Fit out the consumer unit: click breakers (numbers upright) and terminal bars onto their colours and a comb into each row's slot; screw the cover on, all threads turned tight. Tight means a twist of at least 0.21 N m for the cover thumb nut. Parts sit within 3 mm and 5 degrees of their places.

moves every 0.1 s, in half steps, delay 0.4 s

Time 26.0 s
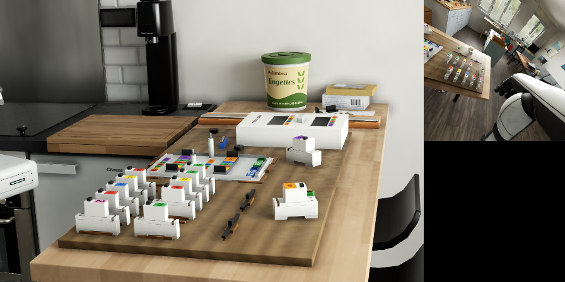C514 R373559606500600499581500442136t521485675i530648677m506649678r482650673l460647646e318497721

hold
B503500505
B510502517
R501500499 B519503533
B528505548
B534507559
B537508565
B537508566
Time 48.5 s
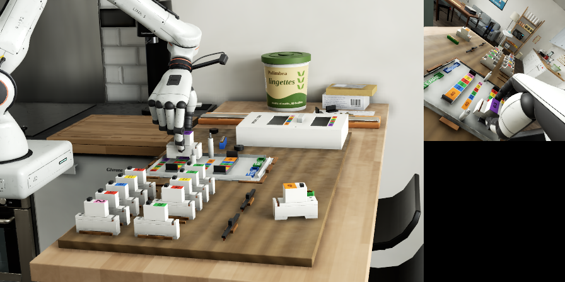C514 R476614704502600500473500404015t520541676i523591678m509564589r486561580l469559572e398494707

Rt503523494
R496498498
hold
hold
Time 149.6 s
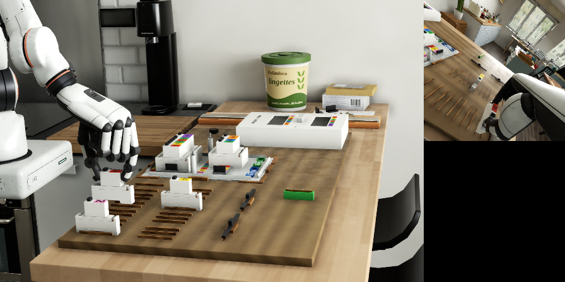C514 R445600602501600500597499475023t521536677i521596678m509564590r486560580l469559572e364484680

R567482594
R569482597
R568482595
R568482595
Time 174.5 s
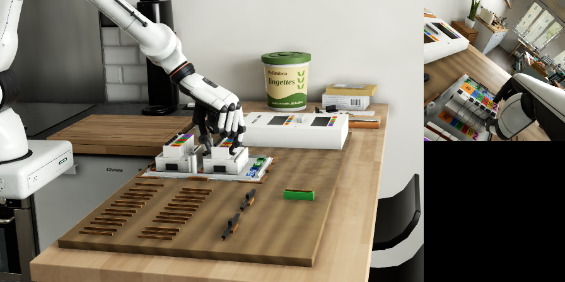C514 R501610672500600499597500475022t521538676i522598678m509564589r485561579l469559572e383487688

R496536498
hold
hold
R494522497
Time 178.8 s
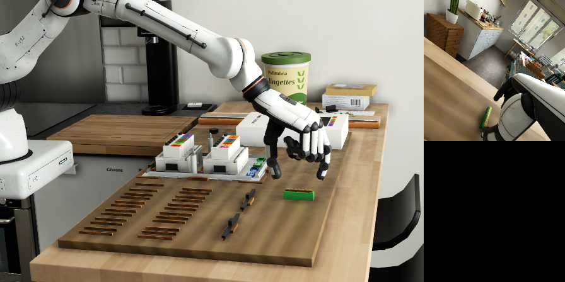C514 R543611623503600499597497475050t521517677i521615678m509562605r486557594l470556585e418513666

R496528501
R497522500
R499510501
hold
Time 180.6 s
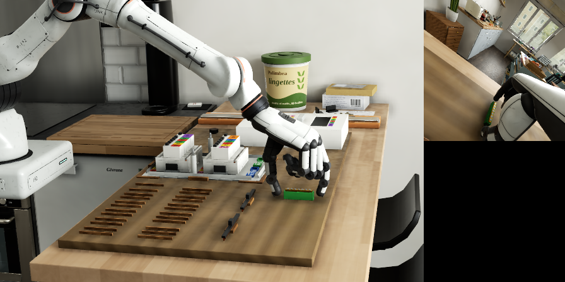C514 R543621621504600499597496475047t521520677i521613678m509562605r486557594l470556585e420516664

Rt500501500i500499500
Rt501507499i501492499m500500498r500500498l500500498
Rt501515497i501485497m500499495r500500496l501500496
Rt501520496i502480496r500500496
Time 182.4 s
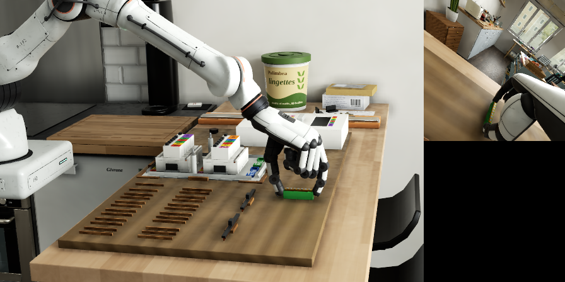C514 R543620621504600499597495475038t521525676i522607678m509563589r486559580l469559573e420516664

R497470506500498500500
R492468527500482500500
R483478553500466500500
R478488568500456500500
R478494577500448500500
R476500587501442499500
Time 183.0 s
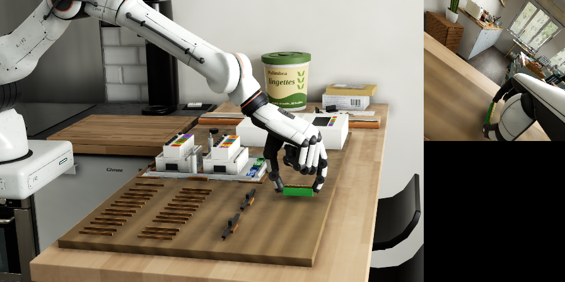C514 R542617622504600499597495475039t521525676i522607678m509564589r486560580l469559572e419515665

R473500595503438500500
R471500602504434502500
R473498604503432500500
R471500602503432500500
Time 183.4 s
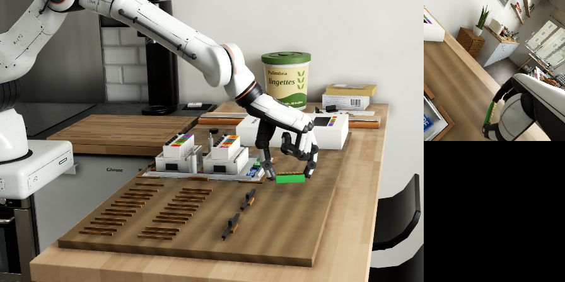C514 R539614635505600499600495507039t521525676i522607678m509564589r486560580l469559572e416511667

R473500601503434503500t503521496r500501499
R473502601503434503500
R471502602503432503500
R475502591503440503500
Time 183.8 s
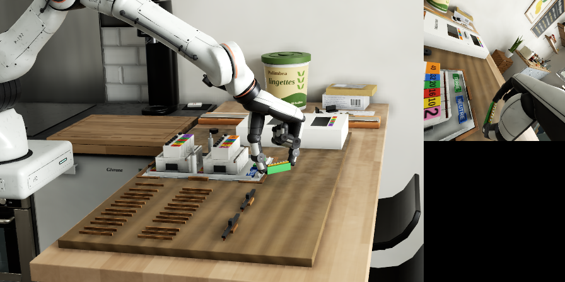C514 R534614657506600500585495553039t521525676i522607678m509564589r486560580l469559572e417510669

R478504571503452503500
R485504546503470503500
R492502521503486503500
hold
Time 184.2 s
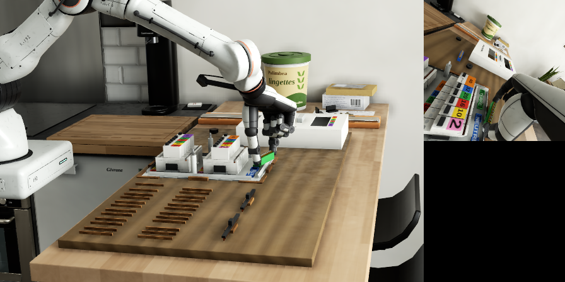C514 R528615679505600502548495588039t522525676i522607678m509564589r486561579l469559572e422514673

hold
hold
R494502500495500488500
R490504501488500478500
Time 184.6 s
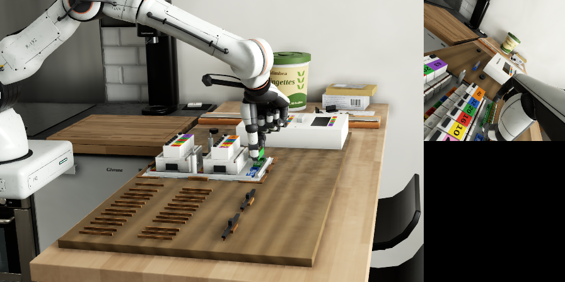C514 R526615690503600504525496597039t522525676i522607678m509564589r486561579l469559572e426517676

R486502502484500477500
R489502499485498478500t501521496
R494504500491498487500
R497508500
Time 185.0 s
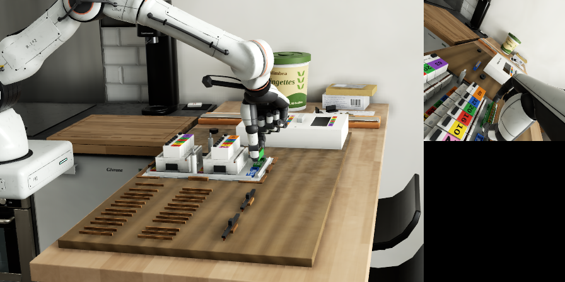C514 R525616690508600502525496597039t522525676i522607678m509564589r486561579l469559572e422513678

R497506503499500499500
R498500504501500499500
R497498503506498497500
R496502496511498498500
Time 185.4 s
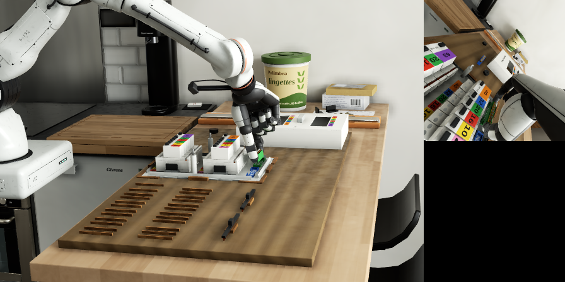C514 R525617690521598493524502597039t522525676i522607678m509564589r486561579l469559572e418508680

R493502495510500499500
R493500498
R497500500504500510500
R503500497505500520500
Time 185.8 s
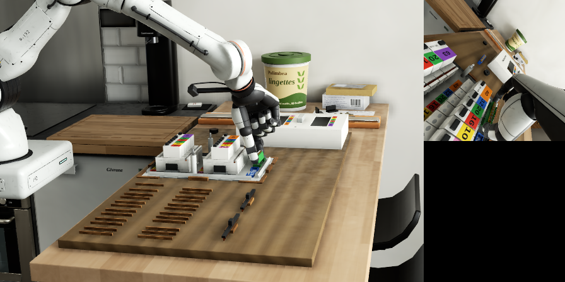C514 R525618691522597494524500597039t522525676i522606678m509564589r486561579l469559572e418508680

R509502495506500524500
R507502496506500524500
hold
R499500499501500504500
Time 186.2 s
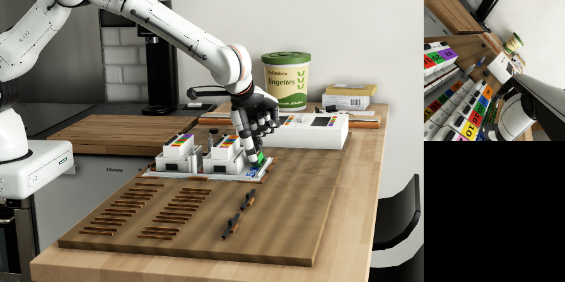C514 R524618691520598500524496597039t521525676i522607678m509564589r486561579l469559572e419510678

hold
hold
R499502499t502524496i502476495
R500508497500500503500t503528495i503473494
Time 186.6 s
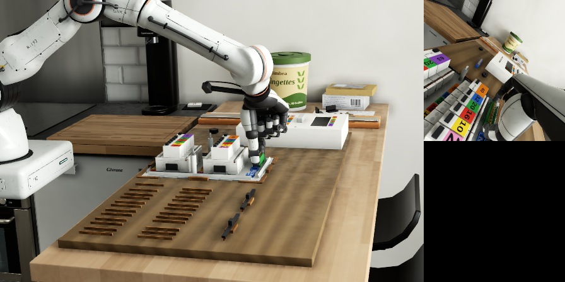C514 R526619690504600503524496597039t521525676i522607678m509564589r486561579l469559572e426518676

R500514497i503472494
R499522499
R497528500
R496534498
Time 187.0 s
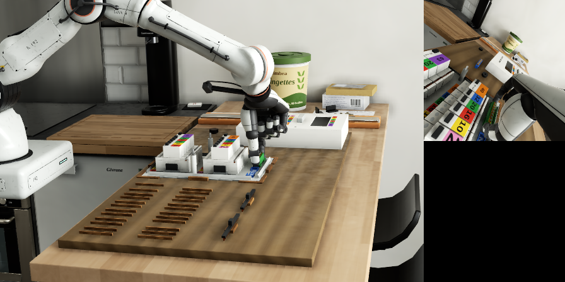C514 R526619690504600504524496597038t521525676i521607678m509564589r486561579l469559572e427519676

R496536498
hold
hold
R497522497
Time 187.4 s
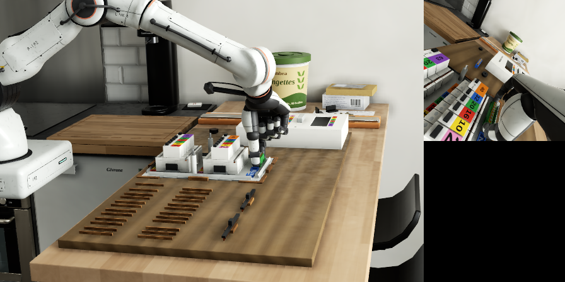C514 R526620690503600504525495597038t522526676i521606678m509564589r486561579l469559572e428521676

R497512497
R497502497
R496494498
R497494500
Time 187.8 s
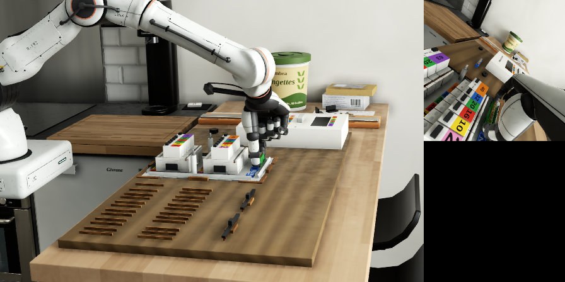C514 R526620690503600504525496597038t522526676i521606678m509564589r486561579l469559572e428521676

hold
hold
hold
Rt501522496i502479496
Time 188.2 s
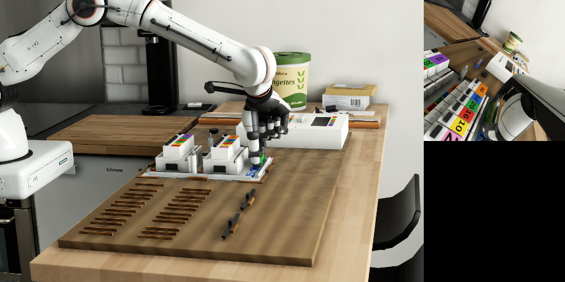C514 R526620690502600504524496597038t522525677i521606678m509564589r486561579l469559572e428520676

Rt501507499i501493499
Rt500499500i500501500
Rt500499500i500501500
R497496497t500498500i500501500
Rt500498500i500502500
Rt500495500i500504500m500499503r500499502l500499502
Ri500504500m500499508r500496504
Ri500502500m500497510r500497509l501497507
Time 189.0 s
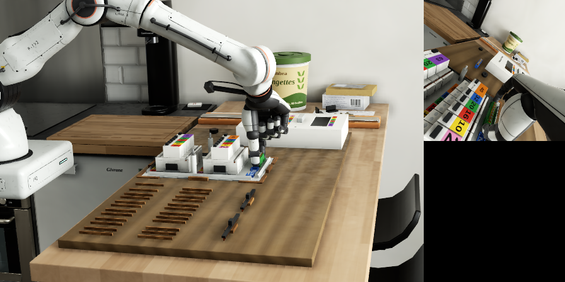C514 R526619690503600504524496597042t521523677i521609678m509564589r486561579l469559572e427520676

Rm500499510r500499506l501499504
R497494500t500495500i500503500m500500508r500500504l501498507
R497472500t499492500i500506500m500501506r500500503l501499506
R496444501
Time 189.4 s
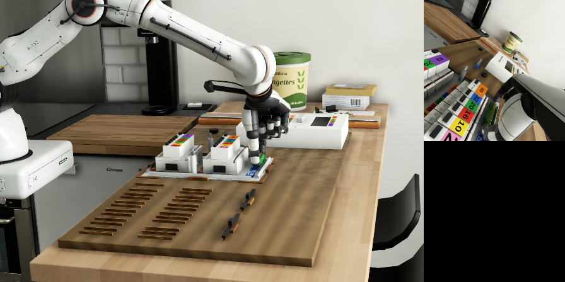C514 R526619690503600504524496597044t522522677i521611678m509562594r486558582l468558574e427520676

R489418515500498500500t500498500i500502500r500500503
R480410537500496500500t500502500r500500503l500500501
R467438565500494500500r500500503
R456474586501494501500r500500503
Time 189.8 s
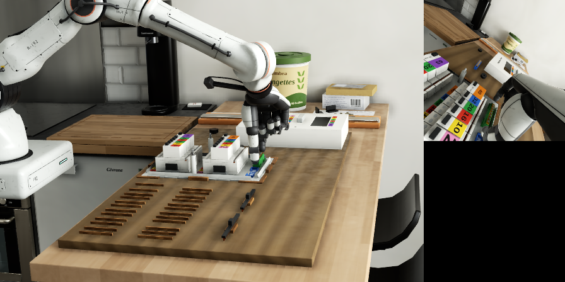C514 R526615690503600504524496597051t521516677i521615678m509562604r486557589l470556583e427519676

R452500595501494501500
R452512598500492500500
R450518597500492500500
R452518595501492501500
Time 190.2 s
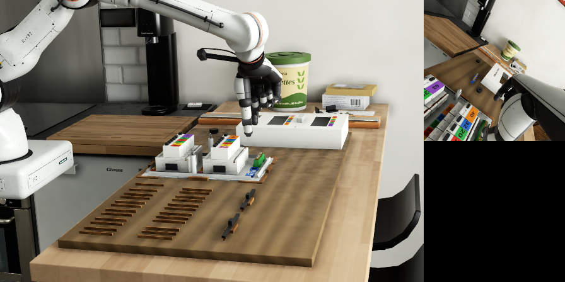C514 R521601700503600504521496598051t521517676i521616678m509562605r486557593l469556584e420510681

R452518595503492500500
R453520588503494500500
R466524564503496500500
R480530534
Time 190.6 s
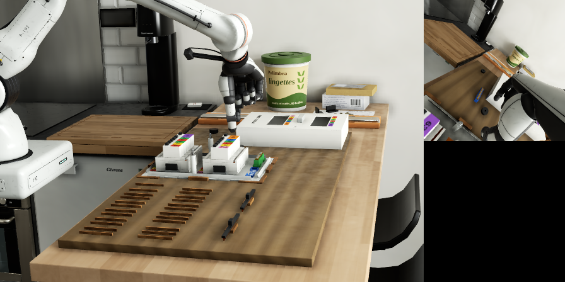C514 R510604722502600503516496599051t521517676i521616678m509562605r486557594l469556584e414503689

R491520514503498500500
hold
hold
hold
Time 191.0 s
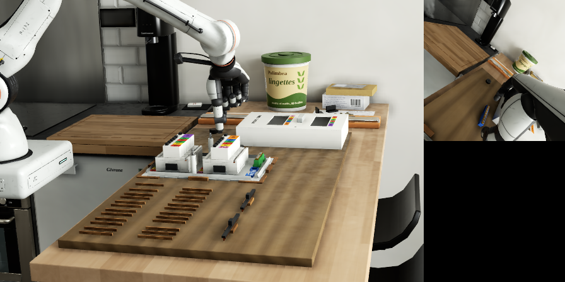C514 R502609739502600504512496599051t521517677i521616678m509562605r486557594l469556584e410501696

hold
hold
R497498497
R499498496
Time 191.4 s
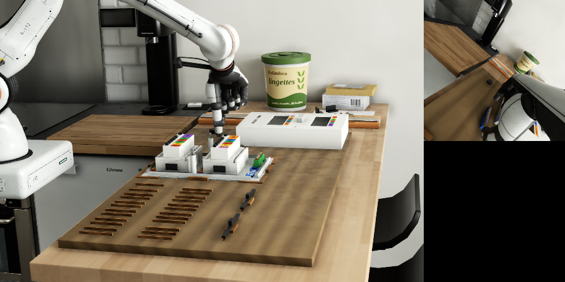C514 R502611741502600505511495599051t521517677i521616678m509562605r486557594l469556584e411501697

hold
R497498497
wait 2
R501516499
R506532500497502500500
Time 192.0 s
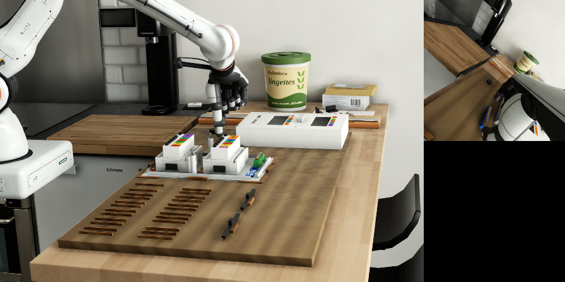C514 R502611740502600505511495599051t521517677i521616678m509562605r486557594l469556584e411502696

R503538500
R500532500
R496528498
R499520499
R497510500
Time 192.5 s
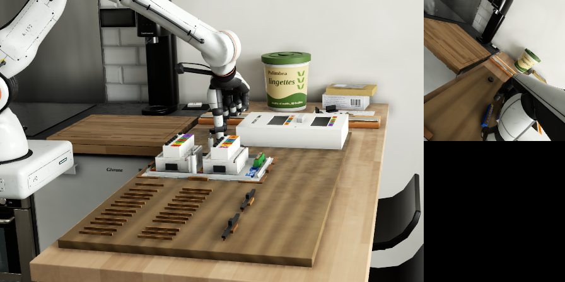C514 R503616740501600504512496599051t521517677i521616678m509562605r486557594l469556584e413503697

hold
hold
hold
R497496497t501501500
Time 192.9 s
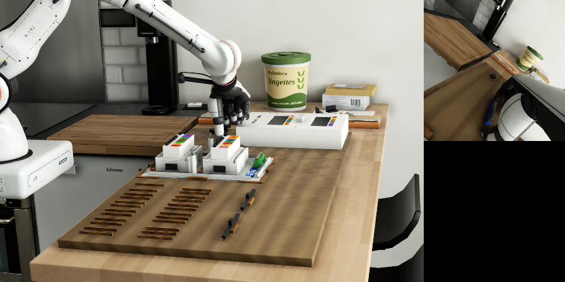C514 R503621740502600504512496599051t521517676i521616678m509562605r486557594l469556584e416505697

R497492497t501503500i500497500
Rt500505500i500495500
R496494498t500505500i500495500
Rt500504500i500495500
Rt500504500i500495500
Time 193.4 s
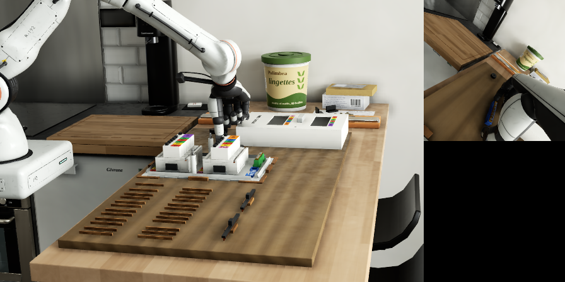C514 R503621740502600503512497599051t521517676i521616678m509562605r486557594l469556584e416505697

Rt500504500i500495500
Rt500504500i500495500
Rt500506499i500494499m500500499r500500499
Rt501513498i502487498m500500496r500500496l501501496
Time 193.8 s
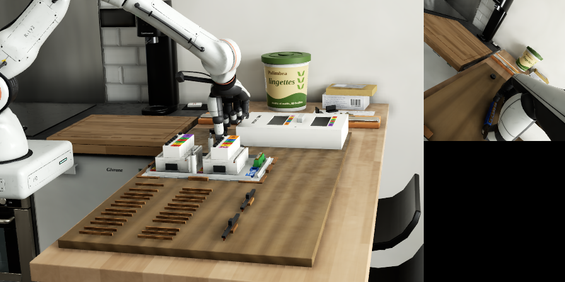C514 R503621740502600504512496599042t521523676i521610678m509562605r486557594l469556584e415505697

Rt501520497i502481497m500499495
Rm500500495r500500496
Rt501521497i502479497m500500495r500500496l501501497
Rm500500496r500500496l501501497
Rm500500496r500501496l501501497
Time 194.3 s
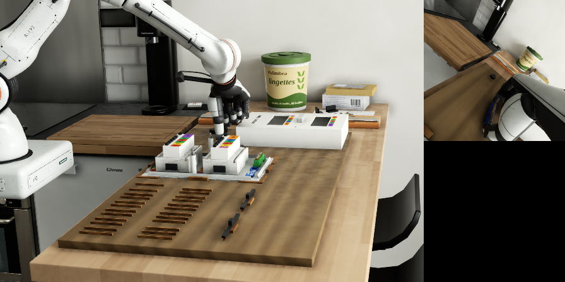C514 R503621740502600504512496599039t521525676i522607678m509562603r486557592l470556582e415505697

R499498499m500500496r500501496l500501497
R499496499
R499484499i502480496m500500496r499501496l500501497
R497466500
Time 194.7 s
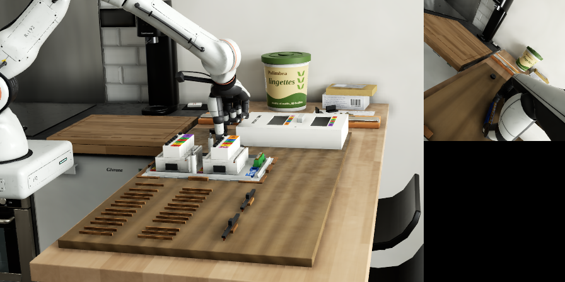C514 R503621740502600504512496599038t521525676i521606678m509562597r486557587l470558578e415505697

R497442497m500501497r499501497l500501497
R499428490
R508426458500502500500t502521496m500502498r500502498
R518438419500504500500
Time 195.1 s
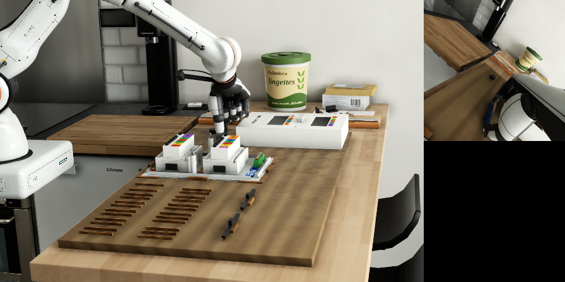C514 R503617740502600504512496599038t521525677i521606678m509562591r486558582l470559574e414504697

R525460394501506501500
R527482384501508501500
R527494378500506503500
R528494380499506501500
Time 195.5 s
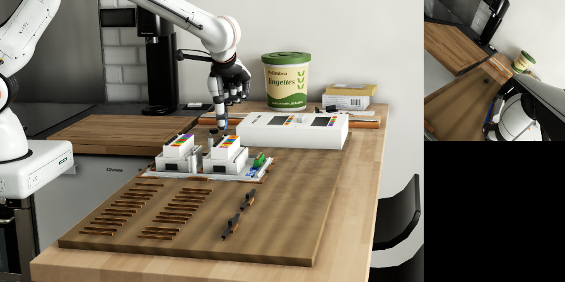C514 R504604734503600504513496599039t521525676i521606678m509563589r486559580l469560572e410500695

R528494380499508501500
R527494378499508501500
R527500381499506499500
R527510384499506499500
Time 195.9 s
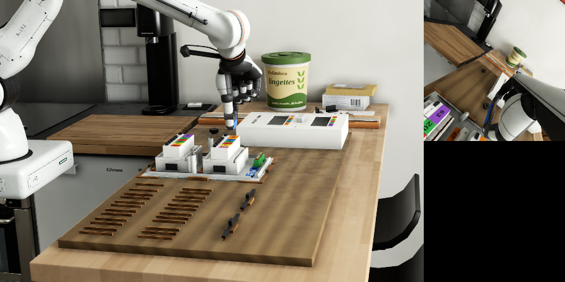C514 R511600709502600505518495598039t521525676i521606678m509564589r486560580l469560572e412502686

R523542403499506501500
R516572426
R507578461
R502562487
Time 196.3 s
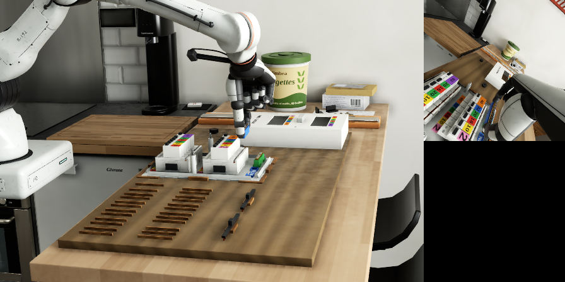C514 R518600680503600505524495597039t521525676i521606678m509564589r486560580l469560572e418510673

R499536499
hold
hold
hold
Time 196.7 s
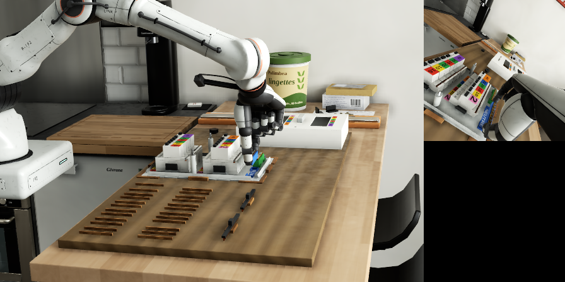C514 R520615669502600505525495597039t521525676i521606678m509564589r486560580l469560572e425520667

hold
hold
R499498501
hold
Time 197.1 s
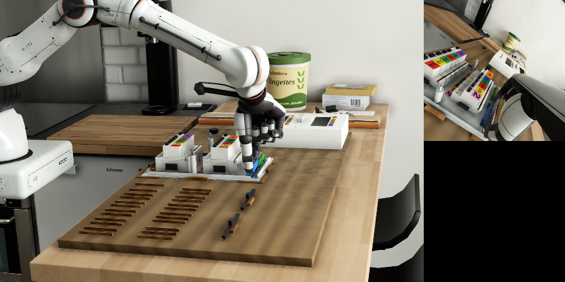C514 R520617669502600504525496597039t521525676i521606678m509564589r486560580l469560572e425520667

R499498501
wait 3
R491500502502502487500
R486500502501502475500
R483498499501500472500
R486500499501500475500
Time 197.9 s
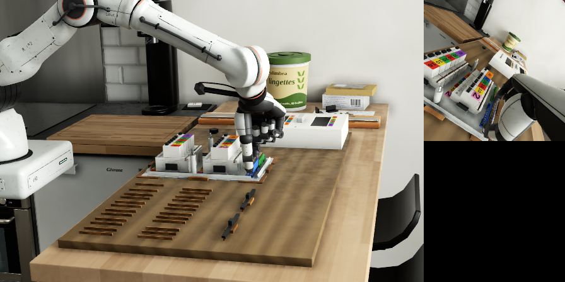C514 R521617669502600504525496597039t521525676i521606678m509564589r486560580l469560572e425520667

R490508501501502483500
R494508500
R497504497
R497500494499498501500
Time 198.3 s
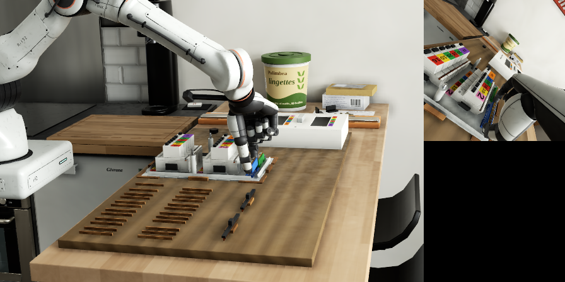C514 R519617670516599505525491596039t521525676i521606678m509564589r486560580l469560572e419513668

R497500497494500503500
R497502503490502504500
R494500505491502502500
R493500504496500501500
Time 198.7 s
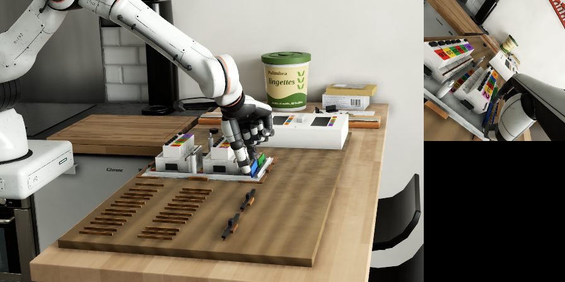C514 R519618669524597505525489596039t521525676i521606678m509564589r486560580l469560572e416510668

R497502503501498510500
R504502502505500520500t504520497r499501499
R507504499507500526500
R506504497506500524500
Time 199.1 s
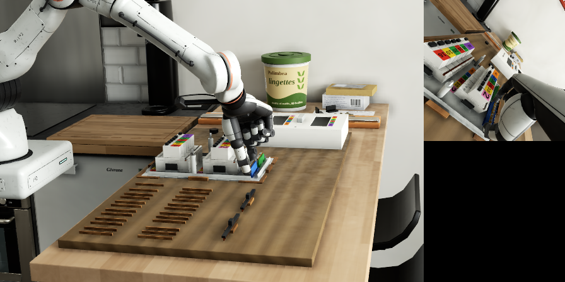C514 R519619669522598499526495596039t521526676i521607678m509564589r486560580l469560572e416509670

hold
R499500501501500504500
hold
hold
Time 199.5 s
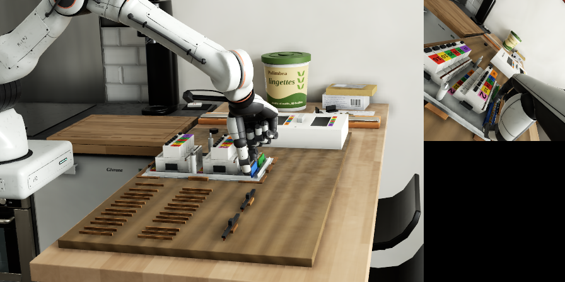C514 R519619669507600502526496596039t521525676i521607678m509564589r485560579l469560572e423517668

R497504500501500501500t503524496i503476495r500501500
R500508500503500503500t503528495i503473494
R500516500
R500524500i503473494
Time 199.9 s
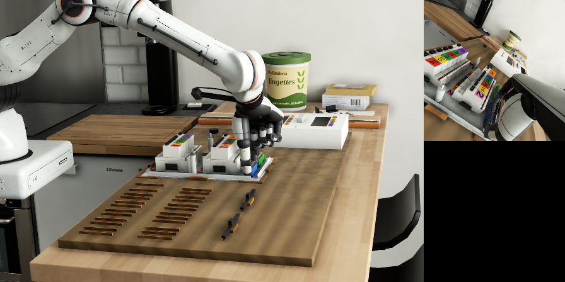C514 R520619669503600503526496596039t522525676i521606678m509564589r485560579l469560572e424519667

R497532500
R497538500t501528494
R497540500501500501500
hold
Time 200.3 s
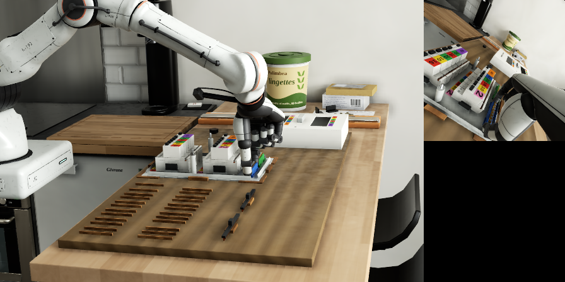C514 R520620669502600504526495596038t522525676i521606678m509564589r486561579l469560572e425521667

hold
R496526498
R496512498
R497502500
